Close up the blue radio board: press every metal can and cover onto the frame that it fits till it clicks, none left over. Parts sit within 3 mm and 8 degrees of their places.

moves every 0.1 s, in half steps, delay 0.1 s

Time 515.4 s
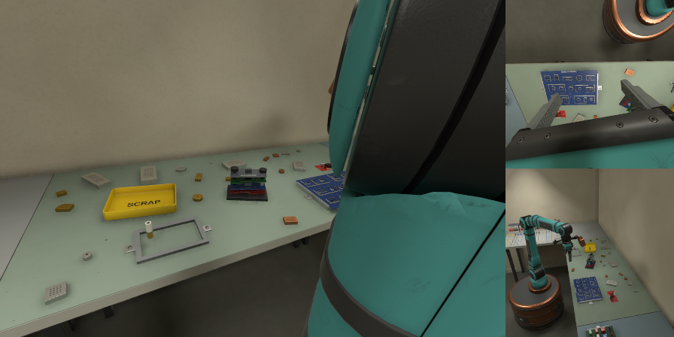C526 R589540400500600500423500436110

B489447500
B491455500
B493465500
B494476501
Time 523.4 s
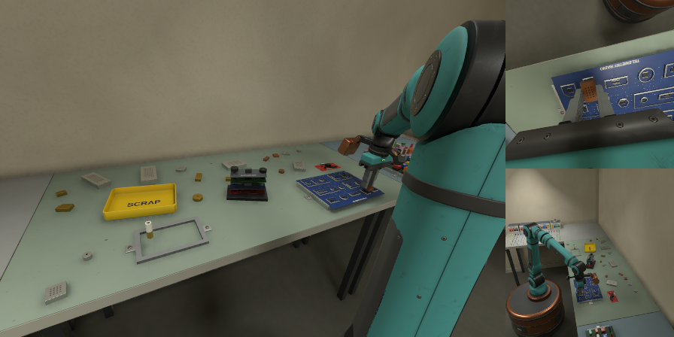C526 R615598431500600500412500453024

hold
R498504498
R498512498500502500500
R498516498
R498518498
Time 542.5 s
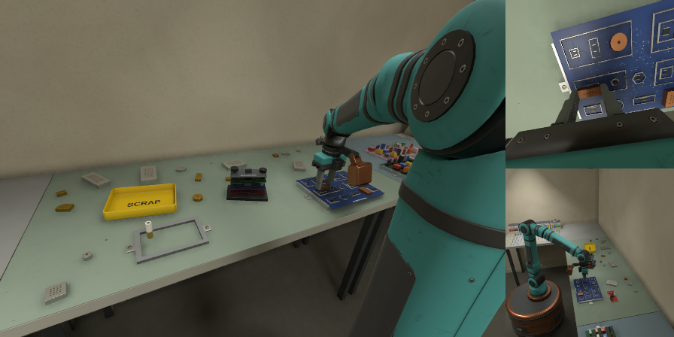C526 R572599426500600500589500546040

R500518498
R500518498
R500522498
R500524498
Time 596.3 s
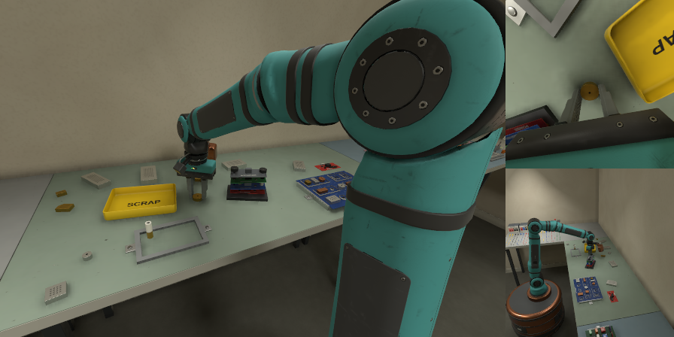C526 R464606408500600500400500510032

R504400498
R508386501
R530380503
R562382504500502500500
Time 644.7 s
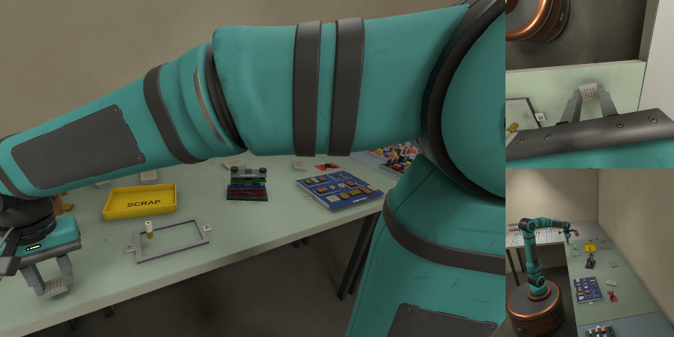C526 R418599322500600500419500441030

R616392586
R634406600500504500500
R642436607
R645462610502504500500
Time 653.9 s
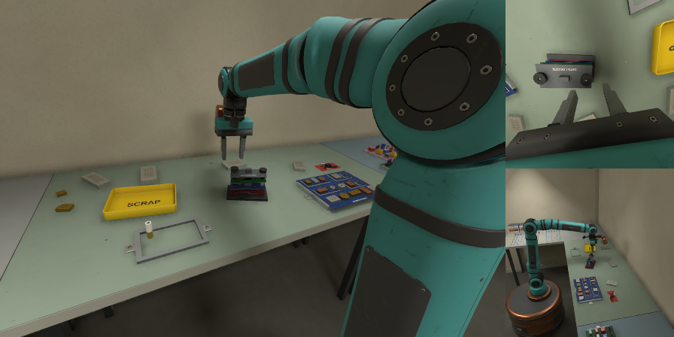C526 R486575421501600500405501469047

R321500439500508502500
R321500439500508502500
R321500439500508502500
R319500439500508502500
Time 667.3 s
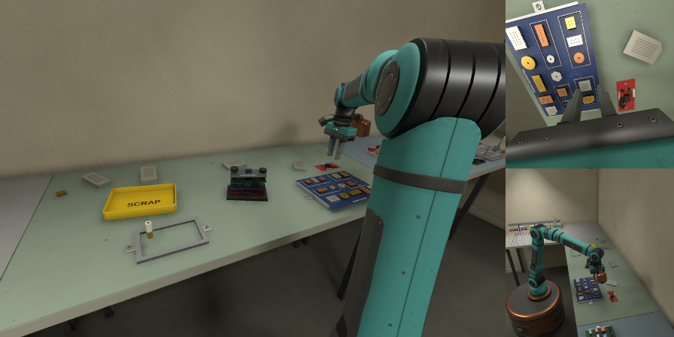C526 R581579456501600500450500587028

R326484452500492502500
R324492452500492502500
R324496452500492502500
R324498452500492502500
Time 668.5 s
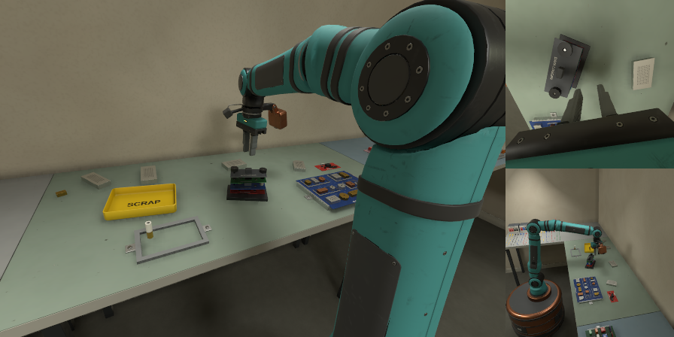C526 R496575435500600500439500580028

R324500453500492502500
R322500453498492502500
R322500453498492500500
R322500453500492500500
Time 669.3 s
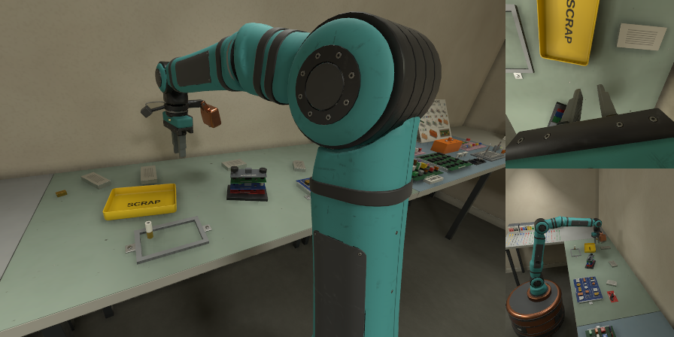C526 R443575422501600500433500575028

R322500453500492502500
R322502453
R324502453500494502500
R324510453498492502500
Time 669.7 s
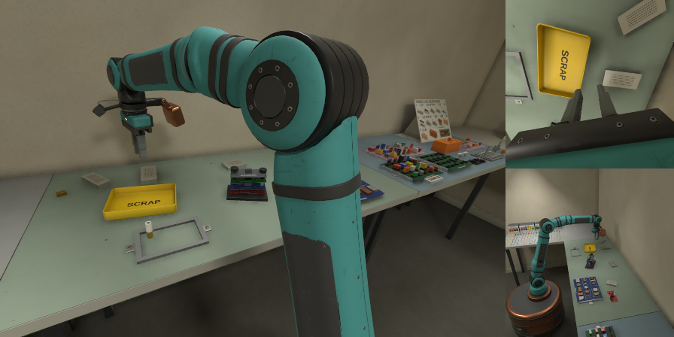C526 R411575414501600500430500571028

R326528454498492502500
R326554456500492502500
R328582456500492502500
R336600457500492502500
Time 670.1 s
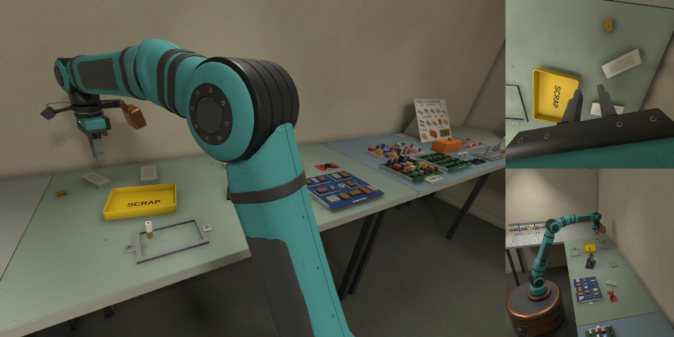C526 R383581407501600500427500568028

R363608464
R398600473500496502500
R441576484
R473546493
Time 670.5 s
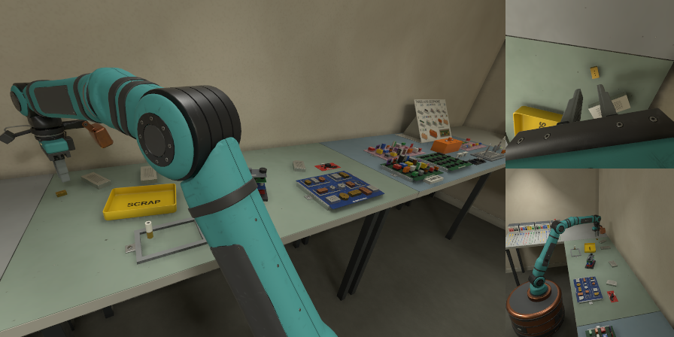C526 R362596401501600500425500566028

R490522497
hold
hold
hold
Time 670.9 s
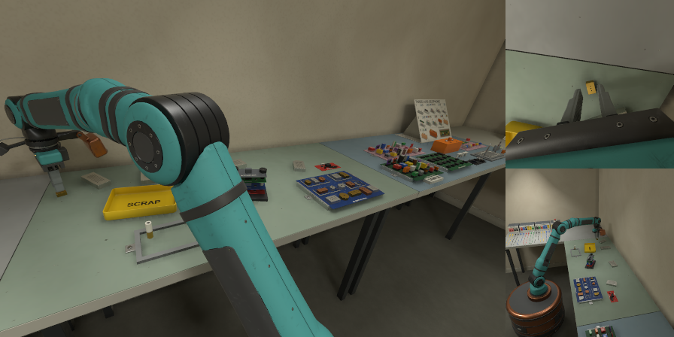C526 R359602400500600500425500566028

hold
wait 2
R506498501
R506498503
hold
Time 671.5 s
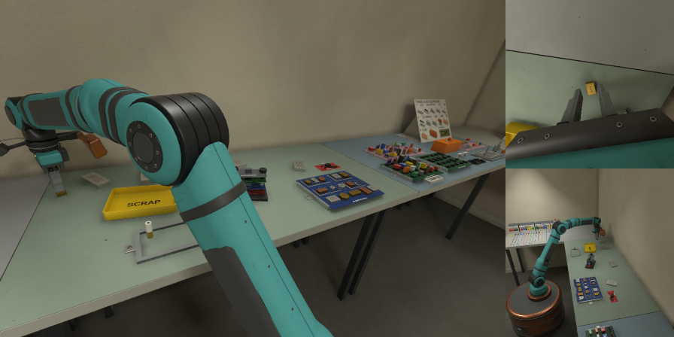C526 R359602401500600500425500566028

hold
hold
R502508502
R502520504500502500500
R502524504
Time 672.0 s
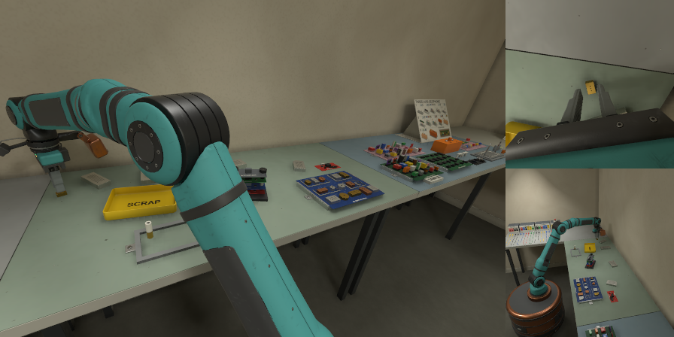C526 R359603401500600500425500566028

R502520502
R502510500
hold
hold
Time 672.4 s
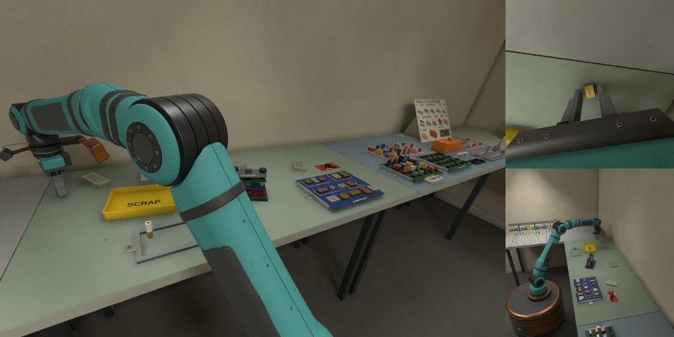C526 R359606401500600500425500566028

R502498500500500500472
hold
hold
hold
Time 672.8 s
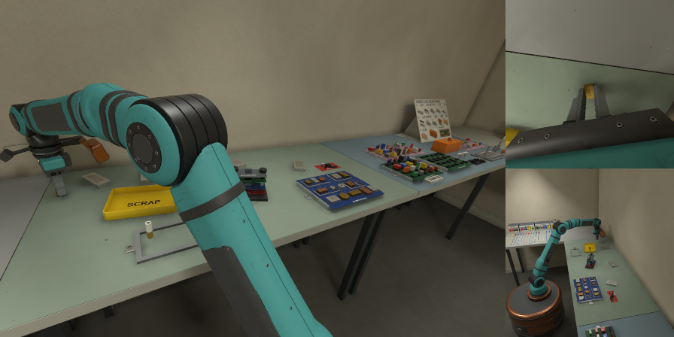C526 R359607401500600500425500566015

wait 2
R502490498
R504478498
R514452501500498500500
R530424505500496500500
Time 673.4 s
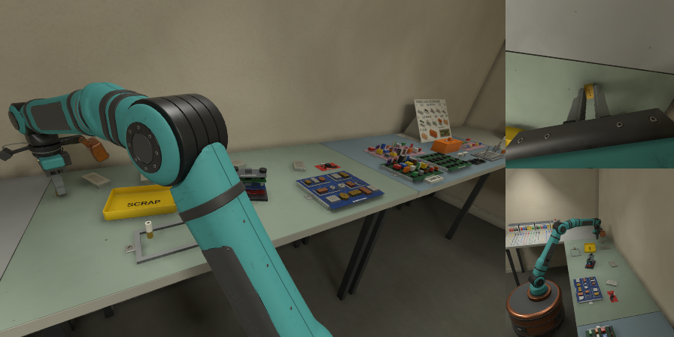C526 R359605401500600500425500566015

R567400513500490500500
R609384519500486500500
R646380527500482500500
R668384530500478500500
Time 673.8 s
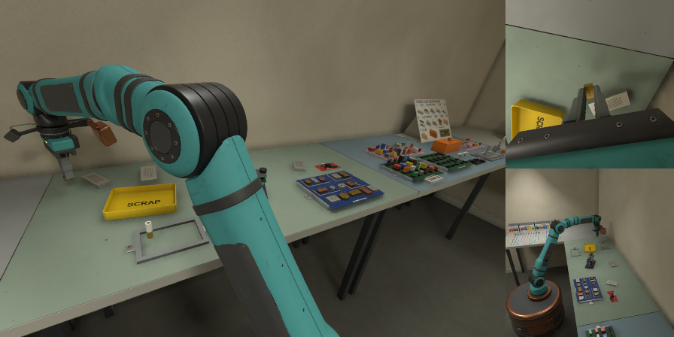C526 R373588404500600500421500561015

R680408531500476500500
R684434531500476500500
R686464531500476500500
R686482533500476498500
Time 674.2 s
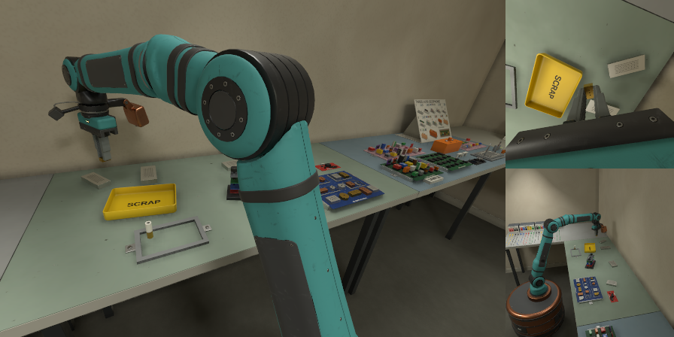C526 R398576408499600500414500551015

R686492533500474498500
R684496531500474498500
R684496531502474500500
R684498531502476500500
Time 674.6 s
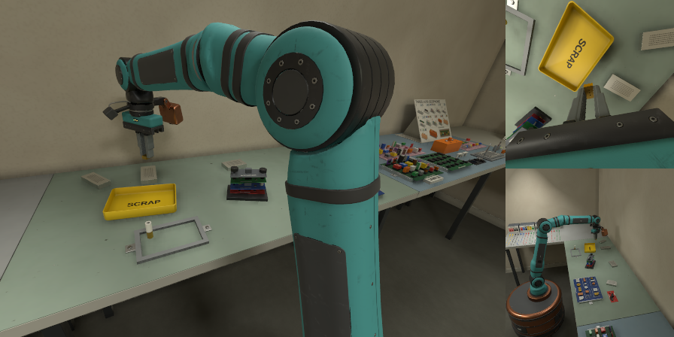C526 R432575414500600499407500537015

R686498531502476498500
R684498531500476498500
R684498533500476498500
R684498533500476498500
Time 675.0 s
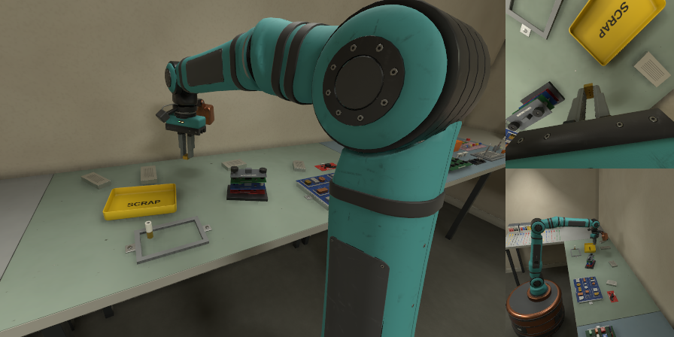C526 R458575419499600500403500525015

R684498531500476498500
R684498531502474498500
R684498531502474498500
R684498533502474498500
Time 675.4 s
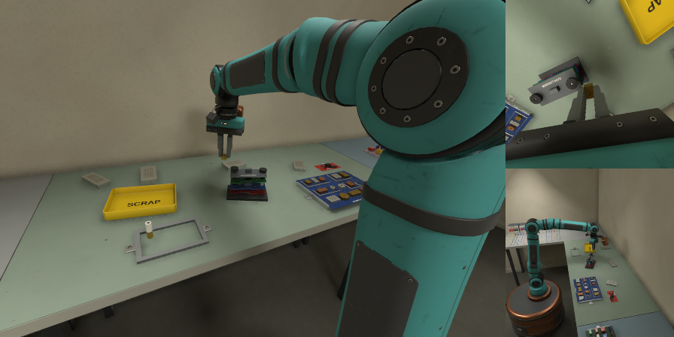C526 R487575424499600500401499512015

R684498533500476498500
R684498533500476498500
R684498531500476498500
R686496531500476498500
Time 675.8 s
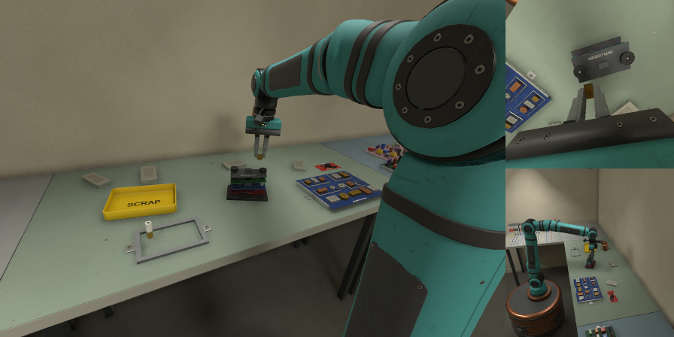C526 R517575430499600500400499498015

R686496531500476498500
R686496533500476498500
R684498533500474498500
R684498533500474498500
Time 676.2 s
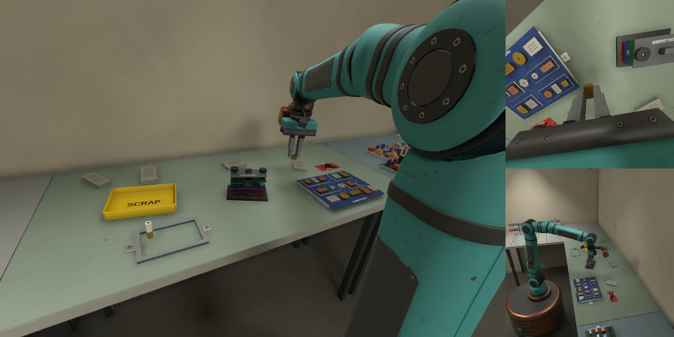C526 R550575435499600499402499482015

R684498531500474498500
R684500533502476498500
R684512531502476498500
R684528533500476498500
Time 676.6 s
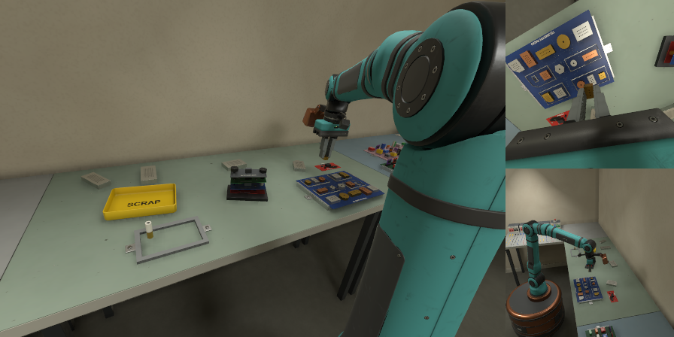C526 R576575440499600500405499470015

R682558533500476498500
R672584532500478498500
R638598524500482498500
R601598517500486498500
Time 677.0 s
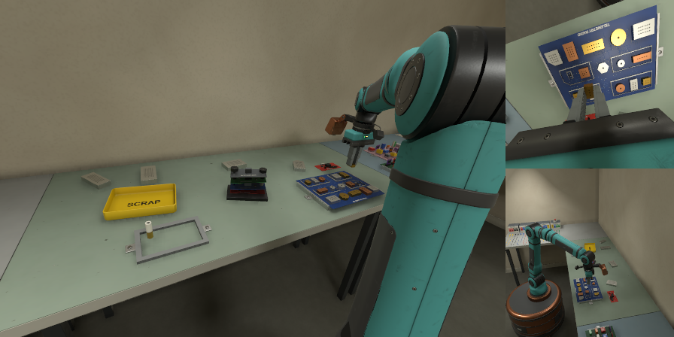C526 R604585445499600500409499458015

R557576508
R528550505
R510526501
hold
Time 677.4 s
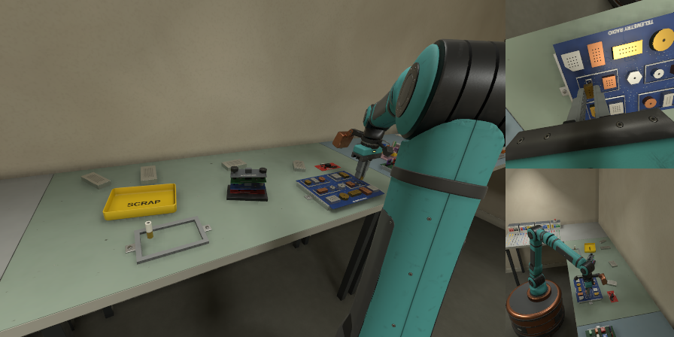C526 R614597447500600500411500454015

hold
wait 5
R498496496
hold
hold
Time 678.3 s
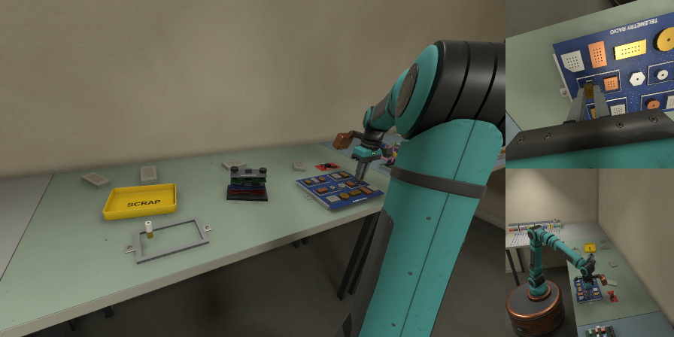C526 R614598447500600500411500454015

hold
R498498498
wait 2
R500504496
R500510496
R500516496
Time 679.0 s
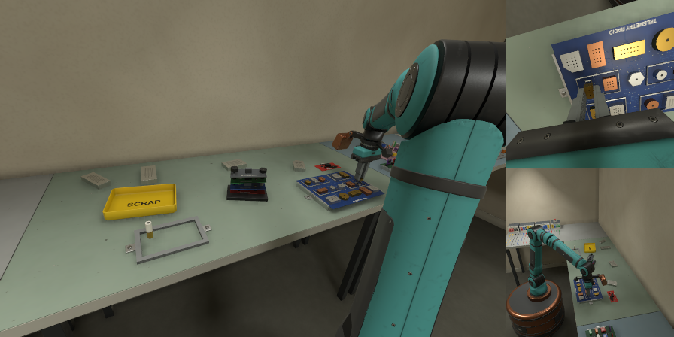C526 R614598447500600500411500454015

R500518496
R500518496
R498518496
R498522498
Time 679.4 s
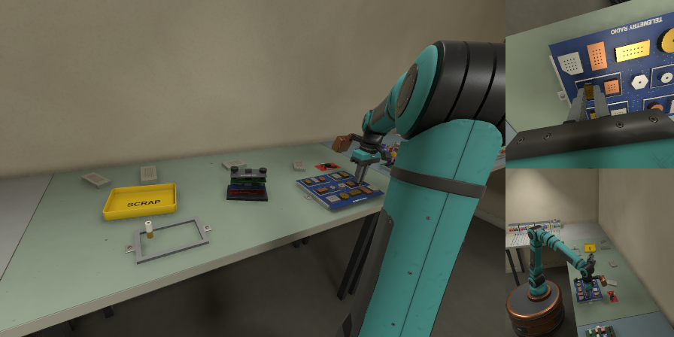C526 R614602446500600500411500454015

R498524498
R500522498
hold
R500512498
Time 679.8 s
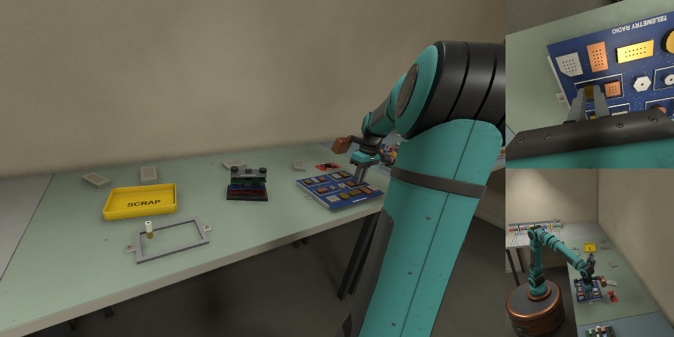C526 R614603446500600500411500454015

R498502498
R498500498
hold
hold
hold
R500496498
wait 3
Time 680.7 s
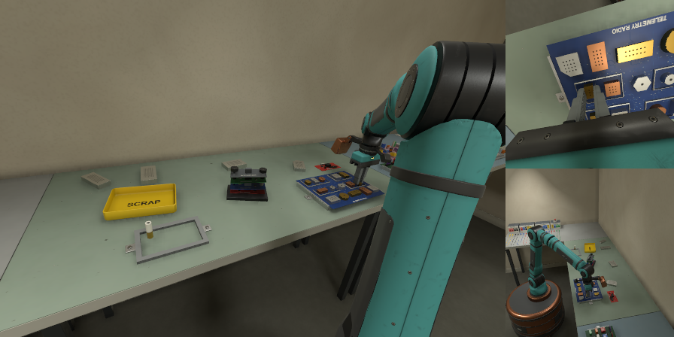C526 R614603446500600500411500454015

R500496498500500500510
R498496498500500500506
hold
hold
R500494496
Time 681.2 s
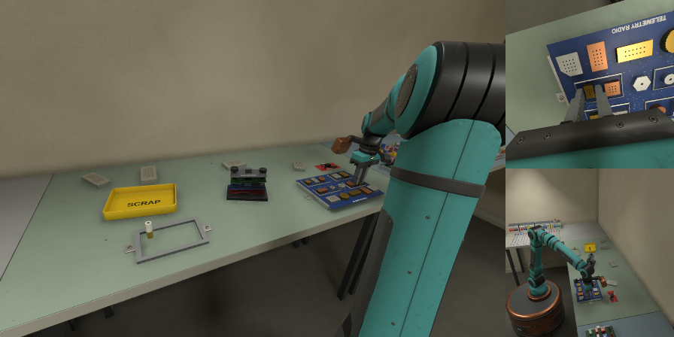C526 R614602446500600500411500454021

R500484498
R498472500500502500500
R489460507500504500500
R470460519500510500540
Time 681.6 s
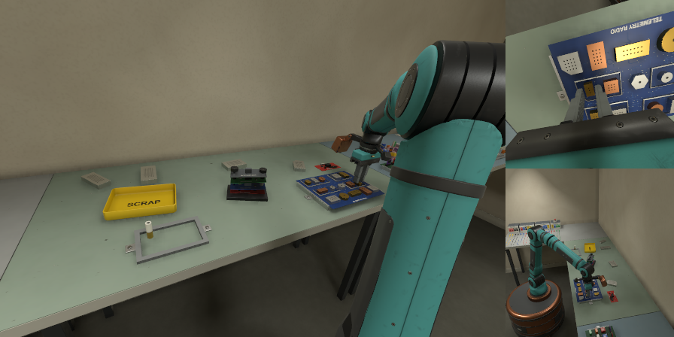C526 R613600447500600500411500454021

R437470544500518500540
R405482566500528500534
R378492586500534500500
R363496596500540500500
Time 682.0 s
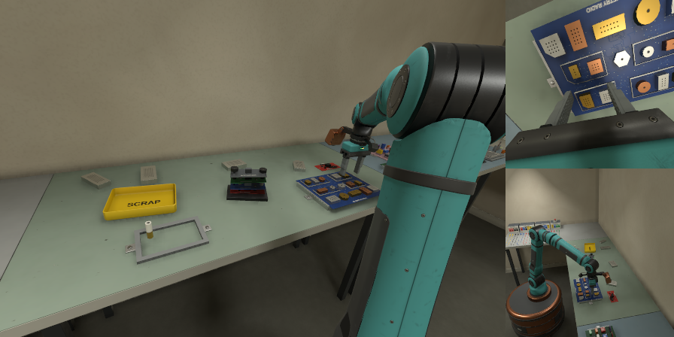C526 R603596454500600499407500464063

R357498602502542500500
R354498603502542500500
R354496603502542502500
R365500595502538502500
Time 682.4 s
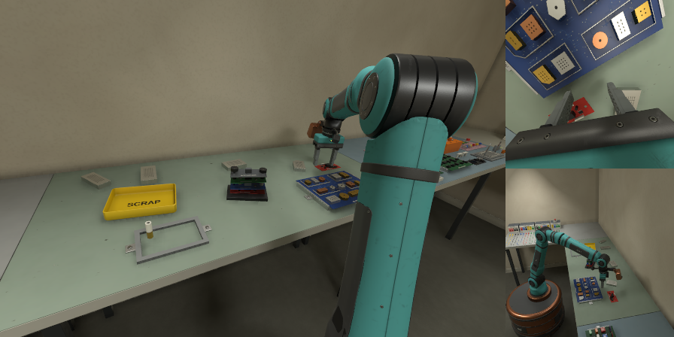C526 R578596473501600499401501489063

R389510577502532502500
R420520554502522500500
R454526531
R478522514500506500500
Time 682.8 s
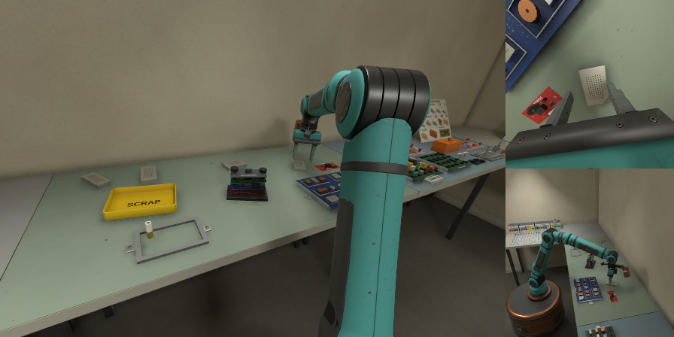C526 R564598483500600500400500504063

R492514503
hold
hold
hold
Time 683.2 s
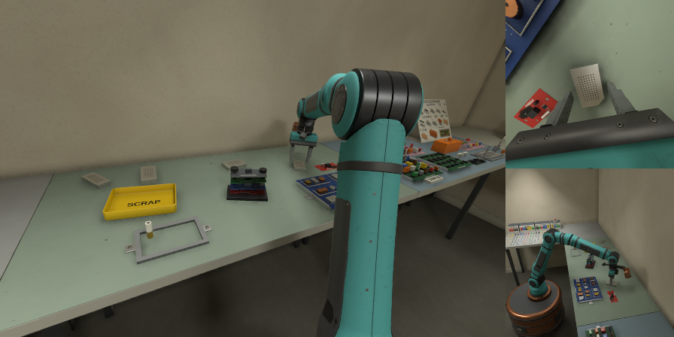C526 R562601485500600499400500505063

R502506498
R504514498
R504522498
R502524498
R500520498
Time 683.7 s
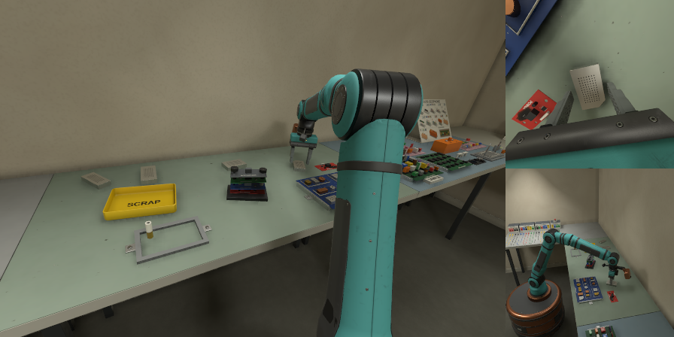C526 R562603485500600499400500505063

R500514498
hold
hold
hold
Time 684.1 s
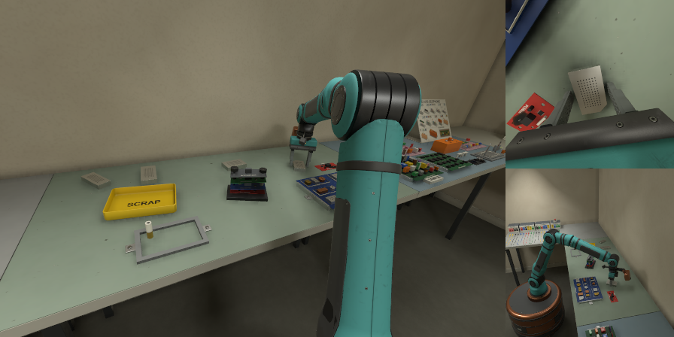C526 R562606485500600499400500505063

R500496498500500500460
R500496498500500500460
R500496498502500500460
R500496498502500500490
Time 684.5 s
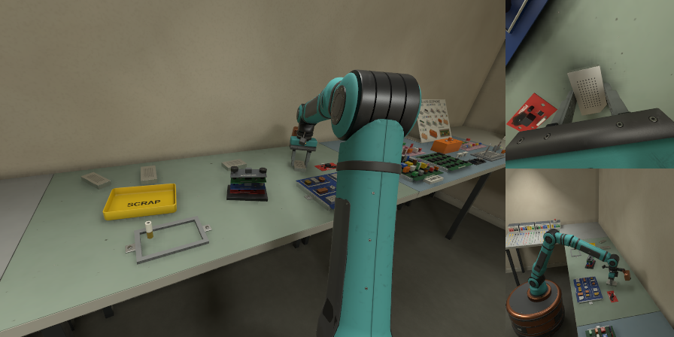C526 R562606485500600499400500505050

R498496498500500500490
R498498498500500500490
hold
R500496496
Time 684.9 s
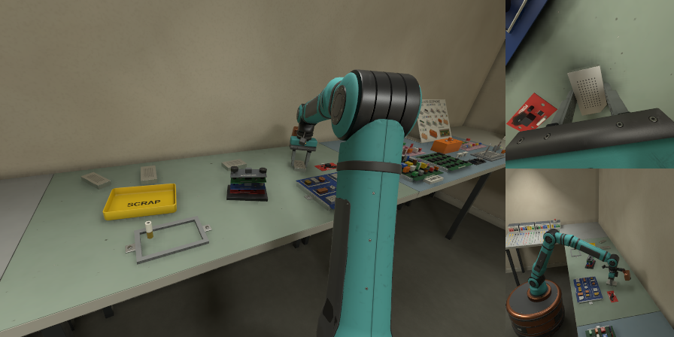C526 R562606485500600500400500505050

hold
hold
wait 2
R500490498
R500478498500502500500
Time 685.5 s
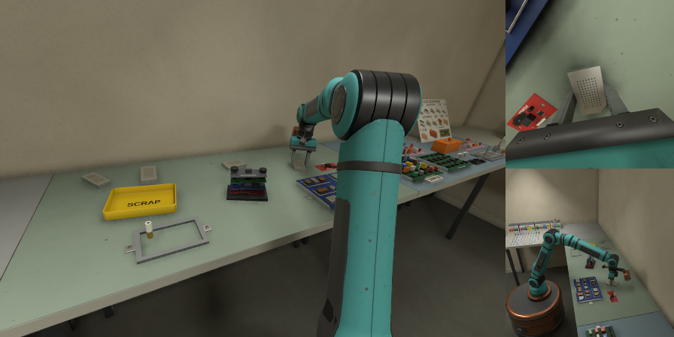C526 R562606485500600500400500505050

R507456493500506500500
R520436482500512500500
R549430457500530500500
R580438430500550500500
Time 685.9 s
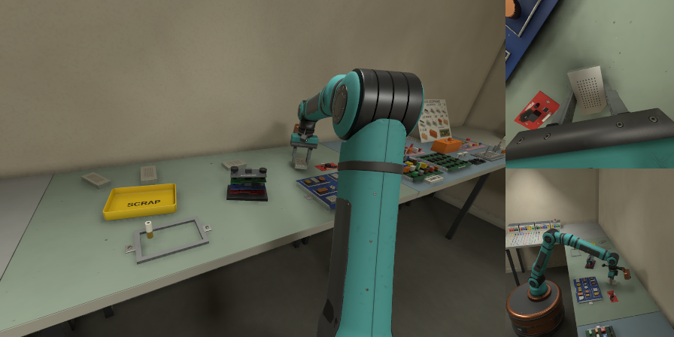C526 R564600483500600500400500509050

R608460409500566500500
R624476394500578500500
R632490387500582498500
R635496383500584498500
